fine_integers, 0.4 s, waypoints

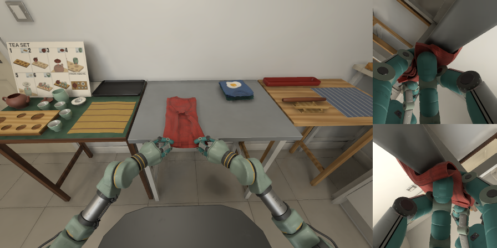R 545 -61 7, 76 63 -17, -64 66 -39, 31, tips 0 13 137, 25 13 152, 28 -7 126. L 544 52 3, 75 -63 -18, 65 66 38, 23, tips 0 -9 138, 22 -11 152, 24 6 127. Base. Camera 112 -2 485, 74 -2 -67, -3 -100 0
54506,-6064,657,-9146,14925,2048,3080,0,1291,13720,2547,1326,15152,2758,-744,12555,54414,5151,312,9171,15018,-2172,2345,0,-934,13774,2226,-1099,15220,2435,566,12668,0,0,0

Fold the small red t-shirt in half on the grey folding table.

54712,-5870,1657,-8920,14587,2087,0,0,-813,14657,656,397,14616,-524,459,14633,54609,4946,1712,8952,14563,-2035,0,0,622,14592,622,-362,14689,-438,-502,14664,0,-1,0
